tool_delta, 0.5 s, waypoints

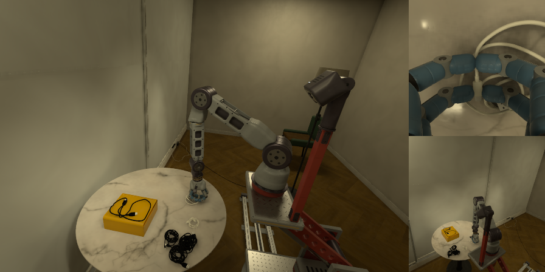R 44 826 933, 13 99 -2, -98 13 15, 0, tips 19 -8 130, 18 6 130, -18 13 130, -18 -11 130. Base. Camera 835, 4 39 92, 100 -9 0

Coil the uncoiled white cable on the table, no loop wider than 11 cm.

R500500500498500500520t500491500i500511500m500505501r500494500 B500501500
